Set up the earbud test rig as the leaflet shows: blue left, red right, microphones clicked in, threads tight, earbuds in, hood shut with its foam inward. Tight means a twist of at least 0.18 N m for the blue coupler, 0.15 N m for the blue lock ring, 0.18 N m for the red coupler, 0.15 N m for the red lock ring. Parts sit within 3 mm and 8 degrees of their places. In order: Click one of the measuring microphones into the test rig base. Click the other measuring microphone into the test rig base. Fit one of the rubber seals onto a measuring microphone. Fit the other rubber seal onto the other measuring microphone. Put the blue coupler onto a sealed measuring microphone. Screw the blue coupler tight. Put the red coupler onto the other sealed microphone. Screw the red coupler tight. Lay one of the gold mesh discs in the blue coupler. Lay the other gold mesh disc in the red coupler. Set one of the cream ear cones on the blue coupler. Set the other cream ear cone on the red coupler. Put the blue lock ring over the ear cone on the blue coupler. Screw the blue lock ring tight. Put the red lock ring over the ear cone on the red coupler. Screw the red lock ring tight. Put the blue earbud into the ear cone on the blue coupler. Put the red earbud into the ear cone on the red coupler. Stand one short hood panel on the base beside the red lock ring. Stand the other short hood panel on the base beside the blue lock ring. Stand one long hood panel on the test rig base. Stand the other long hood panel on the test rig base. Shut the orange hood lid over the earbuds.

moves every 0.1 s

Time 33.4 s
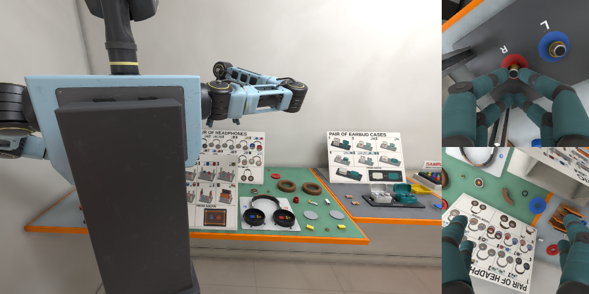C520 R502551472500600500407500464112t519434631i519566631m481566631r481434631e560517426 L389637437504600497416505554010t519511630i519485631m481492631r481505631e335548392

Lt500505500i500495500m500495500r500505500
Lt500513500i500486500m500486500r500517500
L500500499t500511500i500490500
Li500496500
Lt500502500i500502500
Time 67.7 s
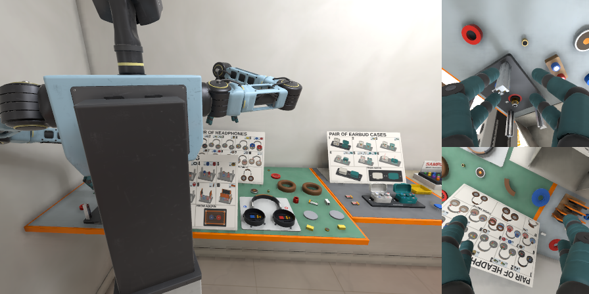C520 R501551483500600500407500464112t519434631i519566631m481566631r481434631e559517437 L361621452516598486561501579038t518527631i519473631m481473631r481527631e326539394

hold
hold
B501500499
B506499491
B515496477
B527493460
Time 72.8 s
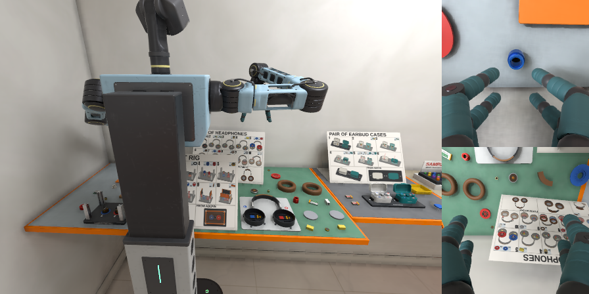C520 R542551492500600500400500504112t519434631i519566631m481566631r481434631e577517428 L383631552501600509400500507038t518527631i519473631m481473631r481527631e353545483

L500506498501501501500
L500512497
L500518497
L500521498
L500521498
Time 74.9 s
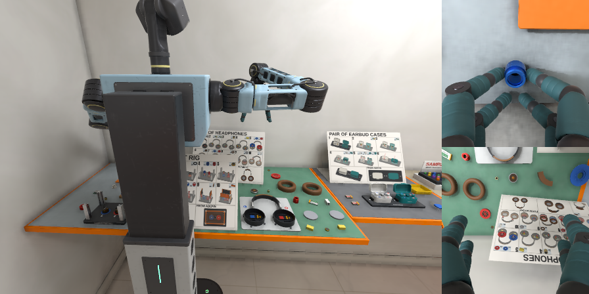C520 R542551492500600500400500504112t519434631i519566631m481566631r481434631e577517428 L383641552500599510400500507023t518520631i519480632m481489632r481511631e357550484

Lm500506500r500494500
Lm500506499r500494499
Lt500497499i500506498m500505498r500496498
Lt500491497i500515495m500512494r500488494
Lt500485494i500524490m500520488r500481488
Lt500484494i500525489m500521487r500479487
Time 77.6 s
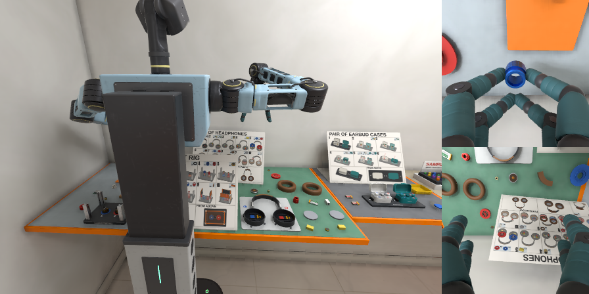C520 R542551492500600500400500504112t519434631i519566631m481566631r481434631e577517427 L379627542500599510400500507019t518518630i519482631m481495630r481505630e343541476

B478497500
B466495500
B455494500
B447494501
L501499498 B439493501
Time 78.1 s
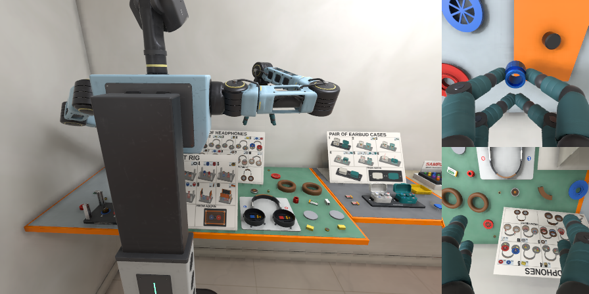C520 R544551473500600500400500504112t519434631i519566631m481566631r481434631e579518408 L380627523500599511400500507019t518518630i519482631m481495630r481505630e344540457

B434492501
B432491500
B432491500
B433491501
B436492501
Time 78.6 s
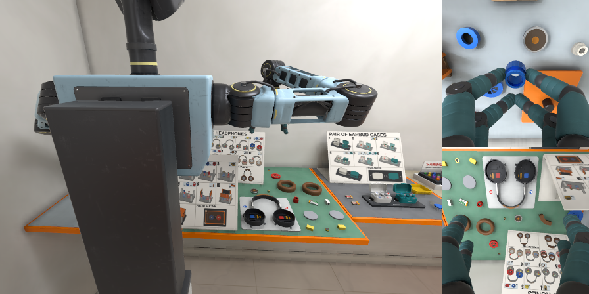C520 R547551439500600500400500503112t519434631i519566631m481566631r481434631e582517375 L383627489500599511400500507019t518518630i519482631m481495630r481505630e347541423

B442493501
B450494500
B460495500
B471497500
B483498500
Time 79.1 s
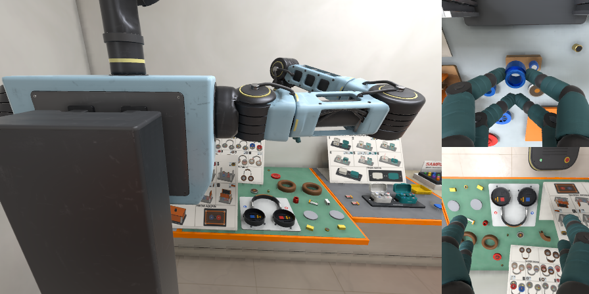C520 R549551414500600500400500503112t519434631i519566631m481566631r481434631e584517351 L385627464500599511400500507019t518518630i519482631m481495630r481505630e349541399

hold
hold
hold
hold
hold
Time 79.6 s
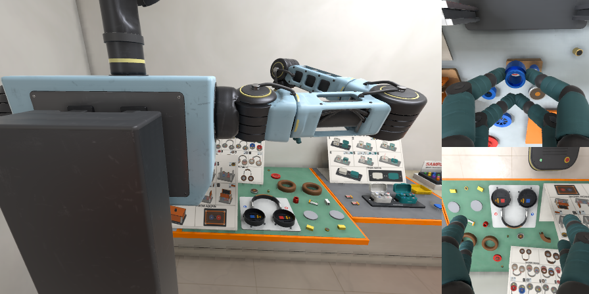C520 R549552415500600499400500503112t519434631i519566631m481566631r481434631e584517350 L385627464500599510400500507019t518518630i519482631m481495630r481505630e350541397

hold
hold
hold
hold
L501500492500510500500
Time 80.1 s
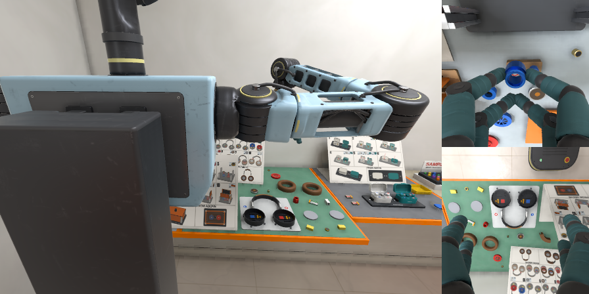C520 R549551414500600500400500503112t519434631i519566631m481566631r481434631e584517349 L385627463500599510400500507019t518518630i519482631m481495630r481505630e349541397

L502499484500521500500
L503499472500536500500
L504499465500547499500
L505500460500555499500
L505501459500558499500
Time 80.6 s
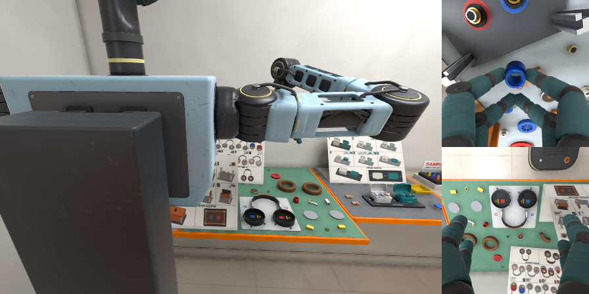C520 R549551414500600500400500503112t519434631i519566631m481566631r481434631e584517349 L383627454505599509414500551019t518518630i519482631m481495630r481505630e343538391

L505501458499559499500
L506501458499560499500
L506500458499560499500
L506501459499557499500
L505506467499545500500
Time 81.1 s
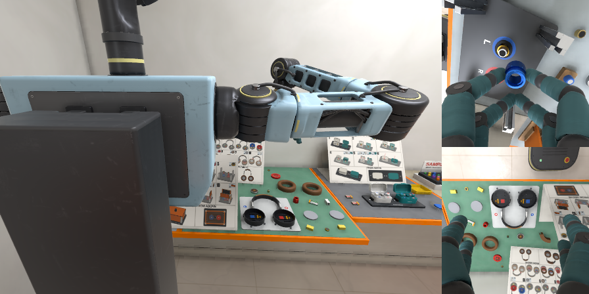C520 R549551414500600500400500503112t519434631i519566631m481566631r481434631e584517349 L378627438510599502477501597019t518518630i519482631m481495630r481505630e337534381

L503511477499531500500
L502510488499517500500
hold
hold
hold
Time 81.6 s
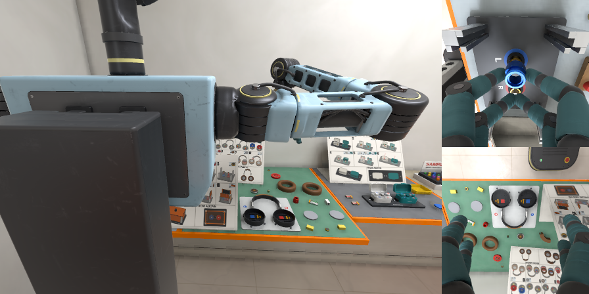C520 R549551414500600500400500503112t519434631i519566631m481566631r481434631e584517350 L377630433510599498505502600019t518518630i519482631m481495630r481505630e336534380

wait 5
L501499500
hold
hold
hold
L500502499
L500505499
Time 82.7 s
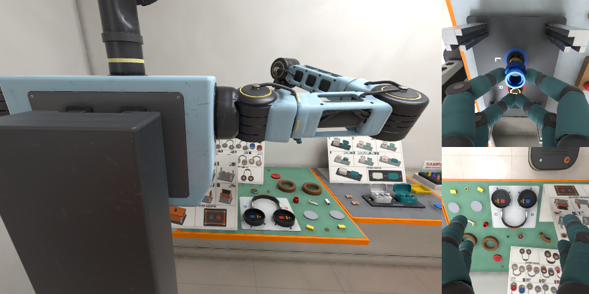C520 R549551414500600500400500503112t519434631i519566631m481566631r481434631e584517350 L377631433510600498505502600019t518518630i519482631m481495630r481505630e336535380

L500507499
L501507499
L501508499e500500505
L501510498
L500511499
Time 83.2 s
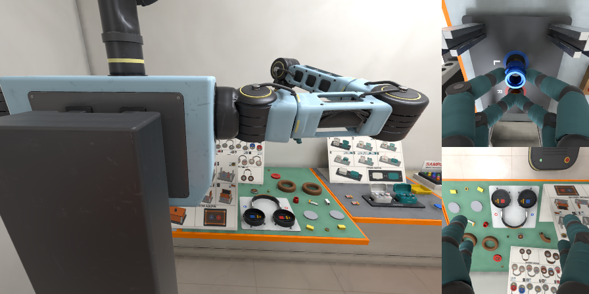C520 R549551414500600500400500503112t519434631i519566631m481566631r481434631e584517350 L377634433510599498505502600019t518518630i519482631m481495630r481505630e337535381

L500512499
hold
hold
L500501499501500500500
hold
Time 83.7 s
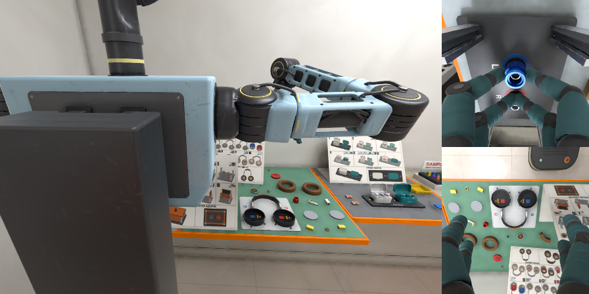C520 R549551414500600500400500503112t519434631i519566631m481566631r481434631e584517350 L377637433510599498505502600019t518518630i519482631m481495630r481505630e338536382

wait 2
Lt500493498i500513495m500511495r500489495
Lt500501500i500501500m500499500r500499500
Lt500502500i500498500m500498500r500502500
Lt500504500i500496500m500496500r500504500
Lt500508500i500492500m500487500r500514500
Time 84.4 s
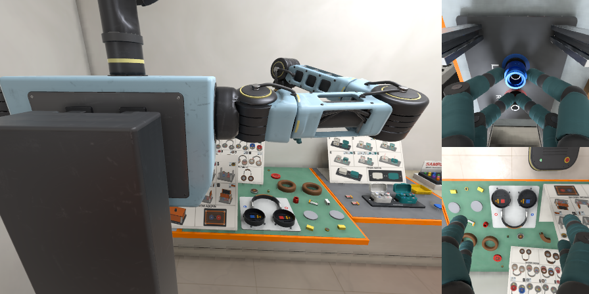C520 R549551414500600500400500503112t519434631i519566631m481566631r481434631e584517350 L377637433510599498505501600025t518521630i519479631m481491630r481508630e338536382

Lt500508500m500485500r500515500
Lt500503501i500497500r500513501
Lt500498501m500492501
Li500502500r500504501
Lm500498500r500502500
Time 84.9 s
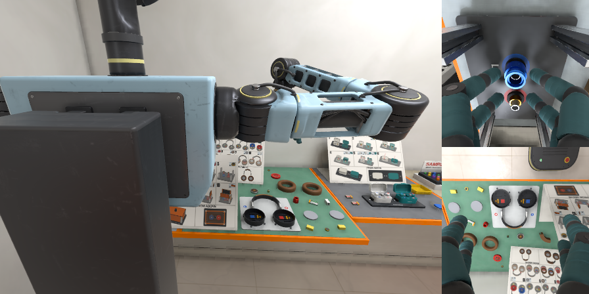C520 R549551414500600500400500503112t519434631i519566631m481566631r481434631e584517350 L377637433510599498505501600033t518524631i519475631m481477631r481523631e338536382

L498500499499500502500m500499500
L494501497498500506500
L491502496497500510500
L489502495497500512500
L491502496498500511500
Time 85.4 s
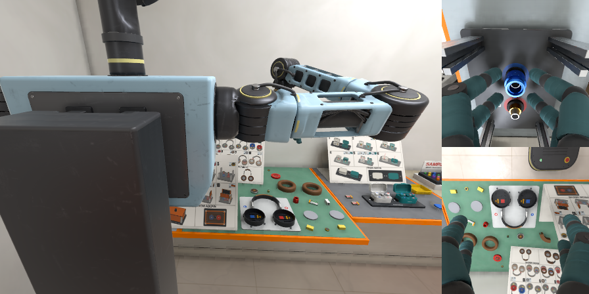C520 R549551414500600500400500503112t519434631i519566631m481566631r481434631e584517350 L374638433500600499505501600031t518524631i519476631m481476631r481524631e338537383

hold
L498500498499500504500
hold
hold
hold
Lt500494500i500506500m500505500r500495500
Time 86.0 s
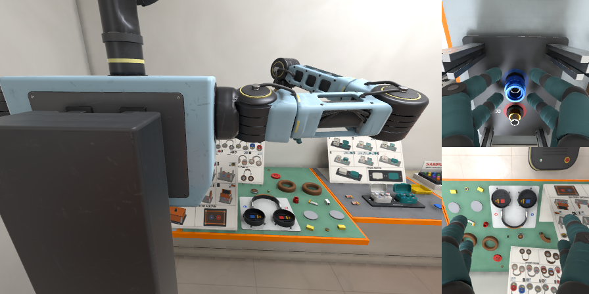C520 R549551414500600500400500503112t519434631i519566631m481566631r481434631e584517350 L373638433495600500505500600031t518524631i519476631m481476631r481524631e339537383

hold
Lt500494500m500505500
Lt500494500i500506500m500505500r500495500
Lt500494500i500506500m500505500r500495500
Lt500494500i500506500m500505500r500495500
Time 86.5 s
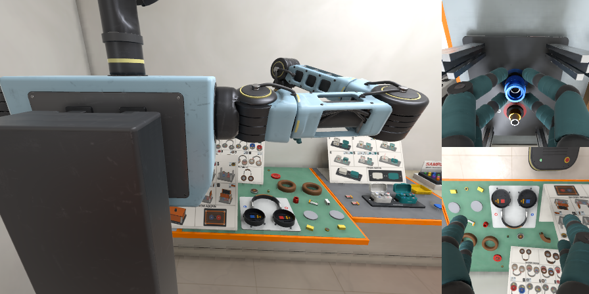C520 R549551414500600500400500503112t519434631i519566631m481566631r481434631e584517350 L373638433495600500505500600014t518515632i519484631m481483631r481517631e339537383

Lt500494500i500506500m500505500r500495500
Lt500494500i500506500m500505500r500495500
Lt500494500i500506500m500505500r500495500
Lt500495500i500506500m500505500r500495500
L500500499500504500500t500499499i500505500m500505500r500495500
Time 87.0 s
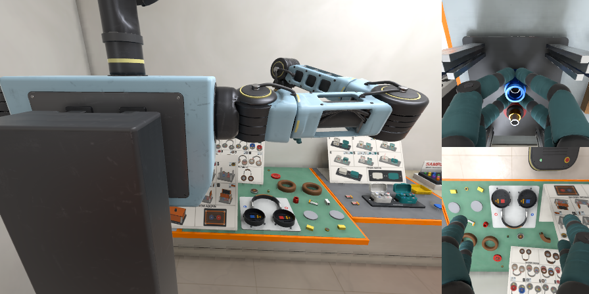C520 R549551414500600500400500503112t519434631i519566631m481566631r481434631e584517350 L373638433495600500505500600000t518507632i519492632m481490631r481510631e339537383

L500500499499523500500m500505500r500495500
L501500499498544499500t500498499i500502499m500503500r500497500
L501500499497562499500t500493498i500509496m500506497r500494497
L500500499497570499500t500488495i500515492m500512493r500488493
L500499499497573499500t500485493i500521488m500518489r500482489
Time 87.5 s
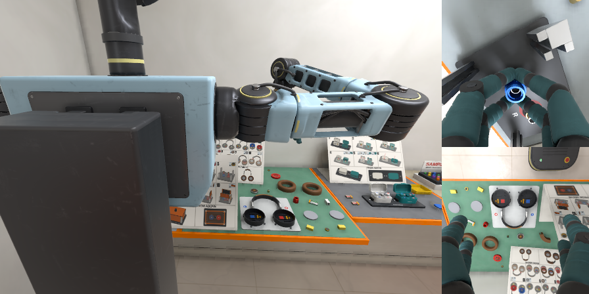C520 R549551414500600500400500503112t519434631i519566631m481566631r481434631e584517350 L373638433495600500557503582000t519505631i519494632m481494630r481507631e339537384

L500499499497574498500m500517490e499495504
L500499499497574498500m500516491r500483491
L500499500497575498500
L500499499497575499500
L501499499497575499500
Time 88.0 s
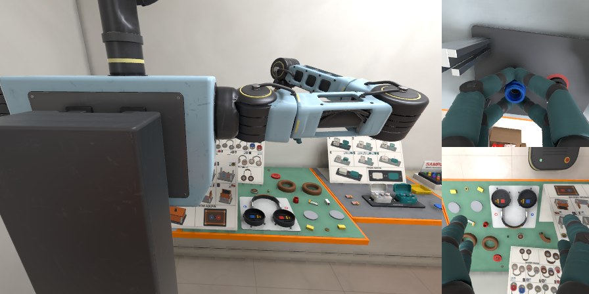C520 R549551414500600500400500503112t519434631i519566631m481566631r481434631e584517350 L373638433495600500600505495000t519504631i519494632m481495630r481506630e339535385

L501499499497574499500
L501499499496574499500e499494505
L500499499496574499500
L500499499496575499500
L500499499496575499500
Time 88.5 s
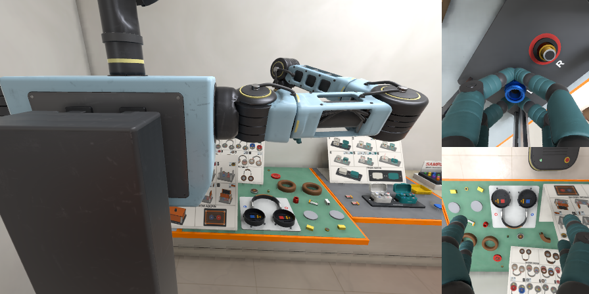C520 R549551414500600500400500503112t519434631i519566631m481566631r481434631e584517350 L373638433495600500549503413000t519504631i519494632m481495630r481506630e339534386

L500499499496575499500
L501499499496574498500
L500499499497570498500
L500499499498552499500
hold
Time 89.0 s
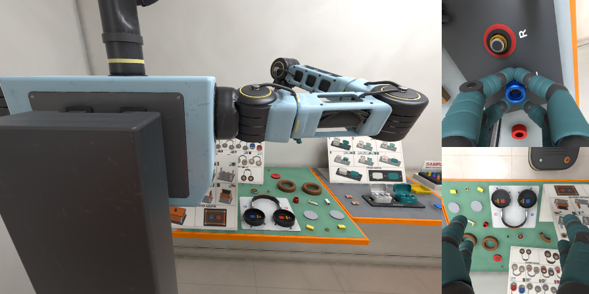C520 R549551414500600500400500503112t519434631i519566631m481566631r481434631e584517350 L373638433495600500457498410000t519504631i519494632m481495630r481506630e339533387

hold
Lt500489495i500518490m500513493r500486493
Lt500491496i500515493m500511495r500489495
hold
Lt500492496i500514493m500509495r500490495
L501500499t500498498i500506496m500503498r500496498
Lt500505500i500498499m500496500r500503500
L501500499500499500500t500507500i500495499m500494501r500506501
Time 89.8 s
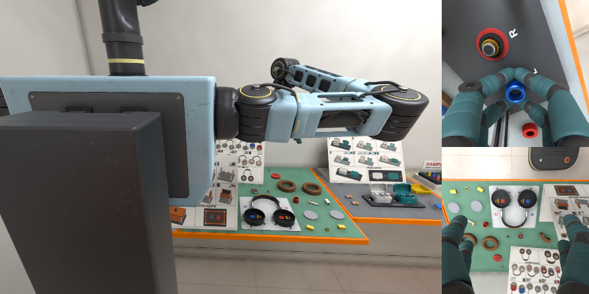C520 R549551414500600500400500503112t519434631i519566631m481566631r481434631e584517350 L373638433495600501448498415000t519506631i519493631m481493630r481507630e339533387

L500500499500486500500i500495500
L500500499501464500500m500496501e500499501
L500500500503444501500
L500499500503431501500
L501499499504427502500
